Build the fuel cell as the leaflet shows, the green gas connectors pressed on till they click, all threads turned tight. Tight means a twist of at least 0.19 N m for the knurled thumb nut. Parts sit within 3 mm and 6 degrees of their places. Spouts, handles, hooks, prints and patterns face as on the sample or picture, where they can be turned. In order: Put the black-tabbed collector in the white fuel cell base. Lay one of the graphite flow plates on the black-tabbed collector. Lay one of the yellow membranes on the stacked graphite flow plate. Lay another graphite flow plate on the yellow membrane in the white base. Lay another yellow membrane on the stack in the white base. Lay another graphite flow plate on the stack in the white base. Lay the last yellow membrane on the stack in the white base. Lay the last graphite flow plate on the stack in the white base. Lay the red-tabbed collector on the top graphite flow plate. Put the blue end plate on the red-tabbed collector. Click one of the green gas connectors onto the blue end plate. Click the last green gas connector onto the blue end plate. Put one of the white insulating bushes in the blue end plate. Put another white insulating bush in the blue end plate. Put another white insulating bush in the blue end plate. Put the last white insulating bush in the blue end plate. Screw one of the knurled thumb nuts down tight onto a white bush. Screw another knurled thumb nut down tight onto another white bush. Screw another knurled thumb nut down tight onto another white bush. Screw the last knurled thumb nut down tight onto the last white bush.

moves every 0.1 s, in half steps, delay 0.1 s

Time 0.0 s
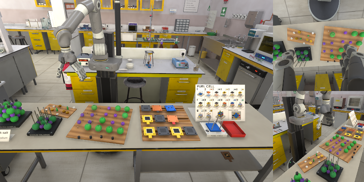C529 R388610499500600500600500492152t500408676i530590678m500590678r470590678e418497582

hold
B500500502
B500500506
B500500513
B500500520
B500500526
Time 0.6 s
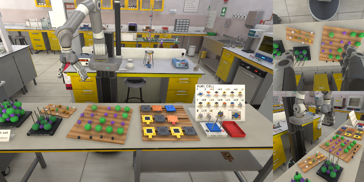C529 R391610498500600500600500494152t500408676i530590678m500590678r470590678e418497582

B500500532
R503500500 B500500538
B500500543
B500500548
B500500553
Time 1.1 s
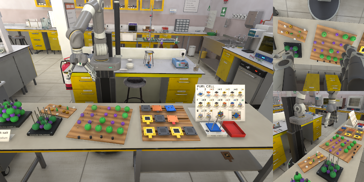C529 R410610495500600500600500508152t500408676i530590678m500590678r470590678e425497583

B500500558
B500500563
B500500567
B500500570
B500500573
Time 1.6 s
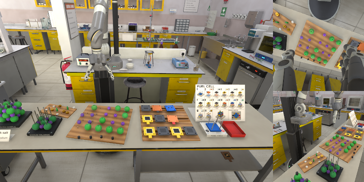C529 R442610498500600500595500532152t500408676i530590678m500590678r470590678e435497586

B500500576
R502500501 B500500579
B500500580
B500500582
B500500582
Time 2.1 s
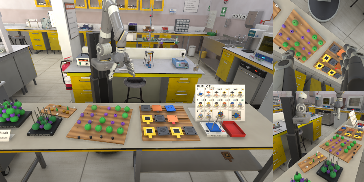C529 R480610511500600500581500559152t500408676i530590678m500590678r470590678e447497593

B500500583
B500500582
B500500582
B500500581
B500500579
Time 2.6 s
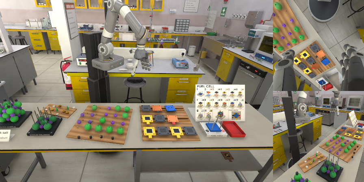C529 R514610537500600500558500582152t500408676i530590678m500590678r470590678e456497604

B500500577
B500500575
B500500572
B500500567
B500500563
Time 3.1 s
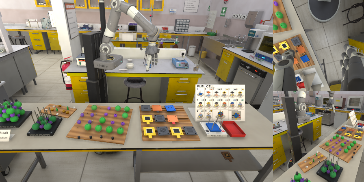C529 R536610569500600500532500595152t500408676i530590678m500590678r470590678e462497616

B500500560
B500500555
R498500499 B500500550
B500500545
B500500539
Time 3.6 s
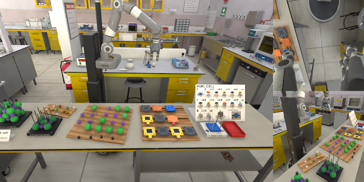C529 R546610596500600500511500599152t500408676i530590678m500590678r470590678e463497627

B500500533
R501500498 B500500527
B500500522
B500500515
R500500497 B500500509
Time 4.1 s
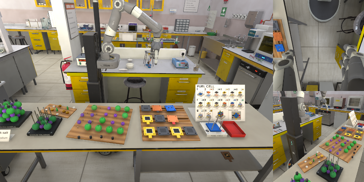C529 R549610610500600500500500600152t500408676i530590678m500590678r470590678e463497632

hold
hold
hold
B502500500
B507500500
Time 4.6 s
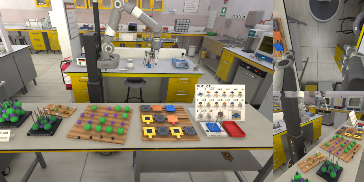C529 R549610611500600500499500600152t500408676i530590678m500590678r470590678e463497633

B514500499
B521500499
B527500499
B532500499
B538500498
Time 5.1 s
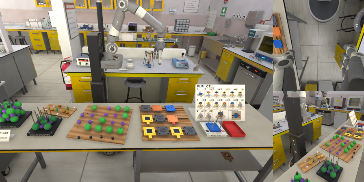C529 R560610611500600500499500600152t500408676i530590678m500590678r470590678e472497633

B543500498
B549500498
B553500497
B557500497
B561500497
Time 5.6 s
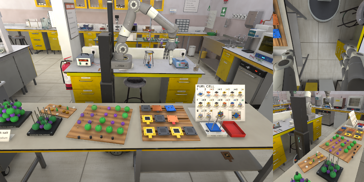C529 R586610610500600500500500600152t500408676i530590678m500590678r470590678e497497633

B564500497
B567500497
B569500497
B570500497
B571500496
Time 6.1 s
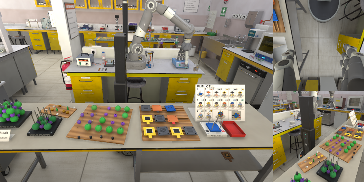C529 R623610609500600500501500600152t500408676i530590678m500590678r470590678e534497632

B571499496
B571499497
B569500499
B568500499
B566500497
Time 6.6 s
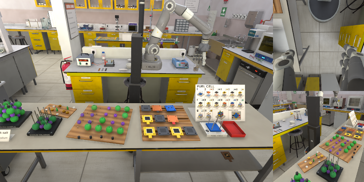C529 R662610607500600500502500600152t500408676i530590678m500590678r470590678e573497631

B564500497
B560500497
B556500497
B551500498
B547500498
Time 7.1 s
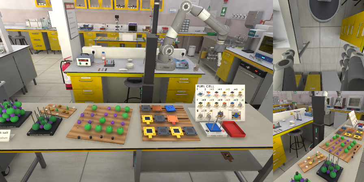C529 R696610605500600500503500600152t500408676i530590678m500590678r470590678e608497630

B542500498
B537500498
B531500498
B525500499
B519500499
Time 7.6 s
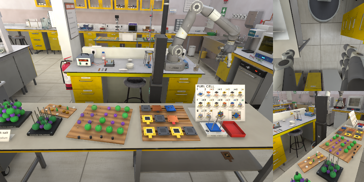C529 R717610603500600500504500600152t500408676i530590678m500590678r470590678e630497629

B512500500
B505500500
B501500498
B500500493
B500500486
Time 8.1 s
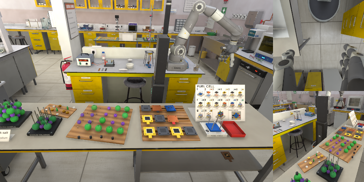C529 R721610602500600500504500600152t500408676i530590678m500590678r470590678e636497628

B500500478
R500500497 B500500471
B500500465
B500500459
B500500454
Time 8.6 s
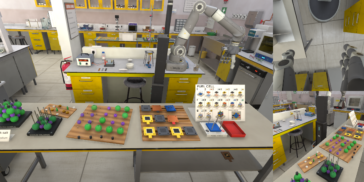C529 R718610588500600500515500599152t500408676i530590678m500590678r470590678e636497624

B500500448
R498500499 B500500442
B500500438
B500500434
B500500430
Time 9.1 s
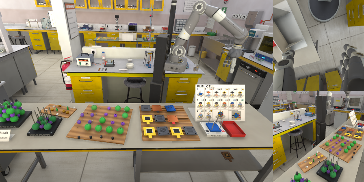C529 R706610561500600500536500593152t500408676i530590678m500590678r470590678e635497615

B500500426
B500500423
B500500421
R498500499 B500500420
B500500419
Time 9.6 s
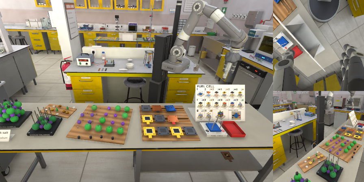C529 R682610530500600500562500579152t500408676i530590678m500590678r470590678e630497602

B500500418
B500500418
B500500419
B500500420
B500500422
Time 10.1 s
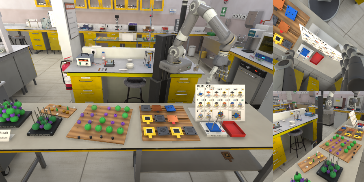C529 R647610506500600500583500555152t500408676i530590678m500590678r470590678e620497591

B500500424
B500500427
B500500430
B500500435
B500500439
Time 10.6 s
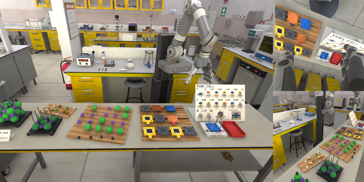C529 R611610495500600500596500530152t500408676i530590678m500590678r470590678e609497584

R502498501 B500500444
B500500449
B500500455
B500500461
R501500498 B501500467
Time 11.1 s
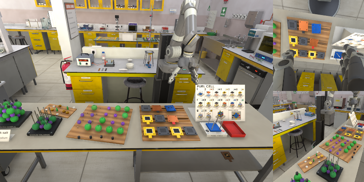C529 R584610494500600500600500510152t500408676i530590678m500590678r470590678e599497581

B501500474
B500500480
R502500501 B499500487
R503500502 B500500494
hold
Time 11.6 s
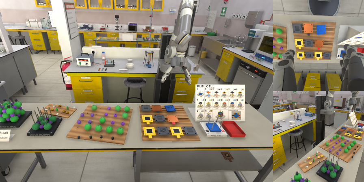C529 R574610494500600500600500502152t500408676i530590678m500590678r470590678e595497580

hold
hold
hold
Ri500501500r500501500
Ri500508497r500508497
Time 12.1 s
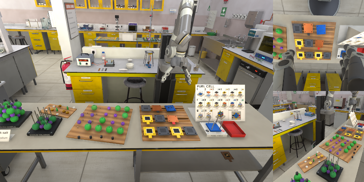C529 R574610494500600500600500502152t500408676i530590678m500590678r470590678e595497580

Ri500517491r500517491
Ri500528483r500528483
Ri500524485r500524485
Ri500518487r500518487
Ri500509493r500509493
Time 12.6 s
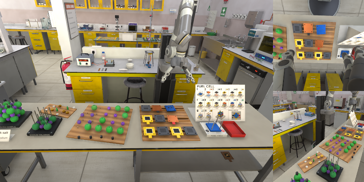C529 R574610494500600500600500502152t500407676i530618662m500590678r470618662e595497580

hold
hold
hold
Ri500494504r500494504
Ri500486511r500486511
Ri500474516r500474516
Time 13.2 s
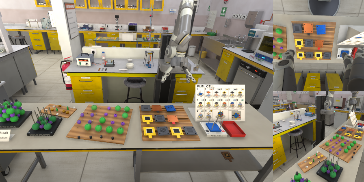C529 R574610494500600500600500502152t500407676i530619662m500590678r470619662e595497580

Ri500480512r500480512
Ri500486507r500486507
Ri500491503r500491503
hold
hold
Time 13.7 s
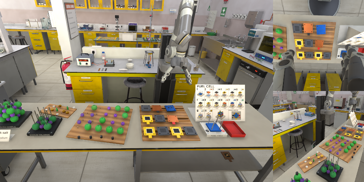C529 R574610494500600500600500502152t500407676i530593677m500590678r470593677e595497580

R494516505500512500500t500506500i500493500m500494500r500493500
R487532510500524500500t500512500i500487500m500488500r500487500
R482542511500530500500t500511500i500488500m500489500r500488500
R479548515500534500500t500509499i500488500m500490499r500488500
R479552515498536499500t500508499i500488500m500490499r500488500
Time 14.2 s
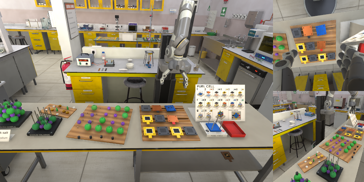C529 R571617496500600500599500483137t500418676i530578678m500578679r470578678e596498578

R479552515498536499500t500507500i500495500m500490500r500495500
R479552515499536502500t500507500i500495500m500495500r500495500
R479552515499536502500t500505500i500499500m500499500r500499500
R481552516500534500500t500505502i500493501m500495501r500493501
R478552516500534500500t500499500i500498500m500499500r500498500
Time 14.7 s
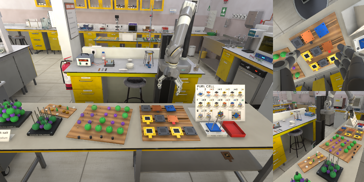C529 R565632500500600500586500450118t500427676i530569678m500569678r470569678e596501572

R479552515498536499500t500501500m500499500
R479550515498536499500t500516500i500493500m500492500r500493500
R478550516499536502500t500503499i500501500m500501500r500501500e508520466
R479552515499536502500t500508500i500497500m500496500r500497500
R482552514498536499500t500495499i500504500m500504500r500504500
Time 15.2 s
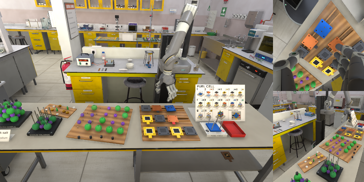C529 R559647505500600499564500423106t500435677i530564678m500564679r470564678e597505562

R481552516498536499500
R478552516500534500500
R479552515500534500500
R482552514498536499500
R482552514498536499500
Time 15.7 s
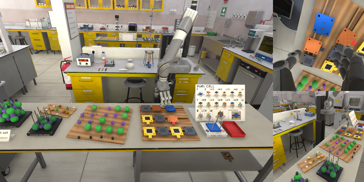C529 R554662509500600499533499406112t500431676i530567678m500567679r470567678e595512552

R483552513499534502500
R488550509499532502500e493532465
R494536505500522500500e495524474
R496522502500510500500e493514485
R497510500498504499500e495506494
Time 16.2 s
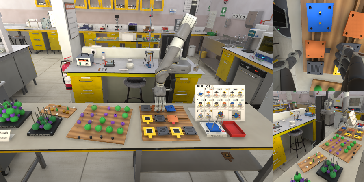C529 R551675511500600499506499400112t500431676i530567678m500567679r470567678e592521542

R499504502e497502498
R502500501500500500500
hold
R500500500
hold
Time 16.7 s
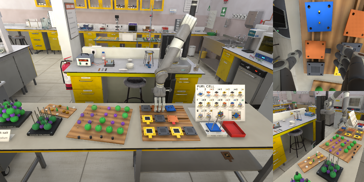C529 R551676511500600499505499400112t500431676i530567678m500567679r470567678e592522541

hold
hold
R500520500
R498540499
R500538497
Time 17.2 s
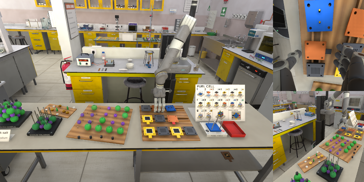C529 R550679511500600499505499400112t500431676i530567678m500567678r470567678e591523540

R501524498
R502510501
hold
hold
R500500500
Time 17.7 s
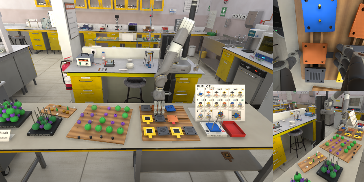C529 R550683511500600499505499400112t500431676i530567678m500567678r470567678e588526537

Rt500507500i500497500m500497500r500497500
Rt500515500i500489500m500489500r500489500
Rt500513500
Rt500501500i500489500m500489500r500489500
Rt500493500i500489500m500501500r500489500
Ri500489500r500489500
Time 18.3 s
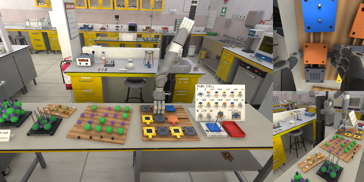C529 R550683511500600499505499400099t500438676i530555678m500560678r470555678e588526537

Rt500502500i500500499m500499500r500500499
Rt500516500i500496500m500490500r500496500
Rt500527498i500492499m500484499r500492499
Rt500501500i500495500m500501500r500495500
Rt500505500i500499500m500495500r500499500
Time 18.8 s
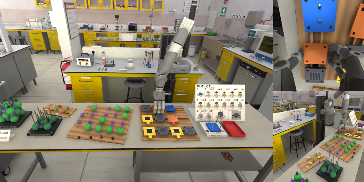C529 R550683511500600499505499400096t500442676i530545678m500562678r470545678e588526537

Rt500511500i500498500m500487501r500498500
Rt500521498i500493499m500483500r500493499
Rt500522498m500483500
R500498500t500522497i500492499m500478499r500492499
R500490500t500523497i500491499m500475499r500491499
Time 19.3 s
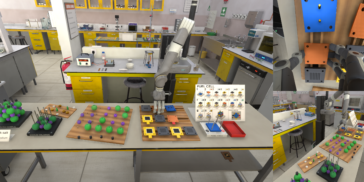C529 R550684511500600499505499400096t500444676i530541678m500563678r470541678e588526537

R500478500
R505460496500508500500
R514444491500516500500
R536444475500526500500
R554456460500534500500
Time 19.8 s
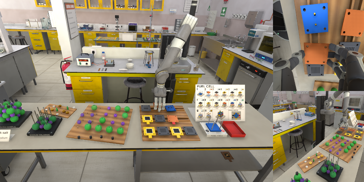C529 R553673509500600498496498400095t500444676i530540678m500563678r470540678e593521541

R566470452502536501500
R571478448502534501500
R572482449500534500500e579520504
R572484449500536500500e574522505
R574484447500536500500e567524507
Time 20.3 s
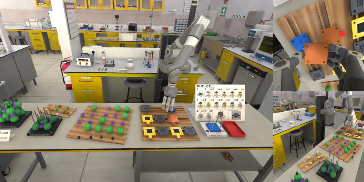C529 R572666496499600499462499407095t500444676i530540678m500563678r470540678e615523544

R572484449500536500500e563524509
R574484453500536500500e560524510
R576484454498534499500e557526510
R575484456498534499500
R575484456500536500500
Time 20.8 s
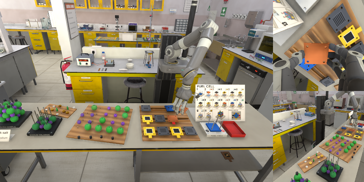C529 R593662482499600499433499426095t500444676i530540678m500563678r470540678e633530547

R576484457500536500500
R578484458498536499500
R577484460498536499500
R579484461500534500500
R579484461500534500500
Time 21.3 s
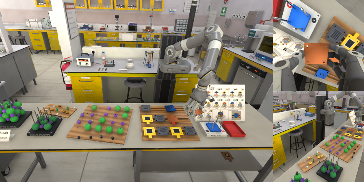C529 R614657470499600500411499454095t500444676i530540678m500563678r470540678e646538550

R580484462498536499500e538540506
R580486462498536499500
R579488464500534500500
R567496467500530500500
R555506473498526499500
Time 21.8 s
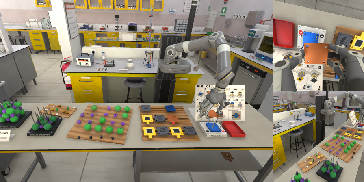C529 R637654460498600500401498486095t500444676i530540678m500563678r470540678e656549551

R531512485498516499500
R511514496
R499510502
R497504500
hold
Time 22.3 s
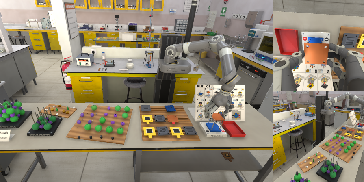C529 R642657457498600500400498496095t500444676i530540678m500563678r470540678e658556549

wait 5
R499498502
hold
hold
hold
R498504499
R496508499
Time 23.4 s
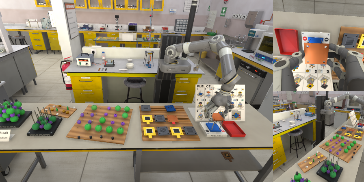C529 R642657457498600500400498496095t500444676i530540678m500563678r470540678e658555549

R496508499500498500500
R498506499
R500506500
R500508500
R499508502
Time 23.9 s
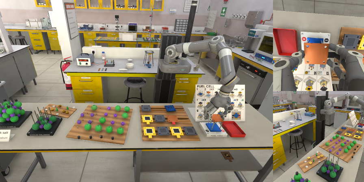C529 R642660457498600500400498495095t500444676i530540678m500563678r470540678e658556549

R499506502
hold
hold
R500498500
R500490500
R500486500
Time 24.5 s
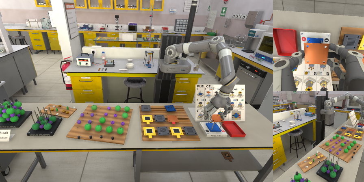C529 R642660457498600500400498495095t500444676i530540678m500563678r470540678e658557549

R500484500
R500488500
R500492500
hold
hold
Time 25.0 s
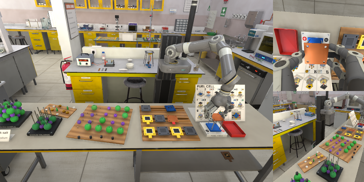C529 R642658457498600500400498495095t500444676i530540678m500563678r470540678e657555549

hold
R503500500
R507504500
R509506502500502500500
R509506502
R504504501
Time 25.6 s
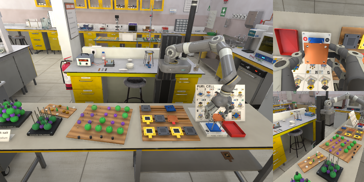C529 R643659457498600500400498496095t500444676i530540678m500563678r470540678e658556549

R502504501
R500506500
R500508500
R499508502
R499506502
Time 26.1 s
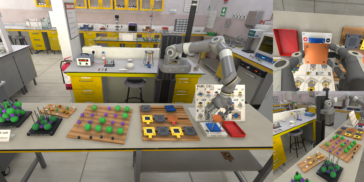C529 R644661457498600500400498496095t500444676i530540678m500563678r470540678e658557549

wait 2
R500498500
hold
R500500500
R500506500
R500512500e506514499
R500522500
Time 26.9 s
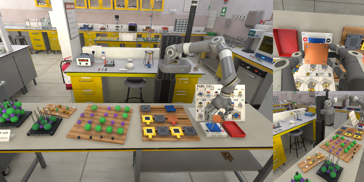C529 R644662457498600500400498496095t500444676i530540678m500563678r470540678e658558549

R500530500
R500538500
R500542500
R500542500
R497538500499500502500
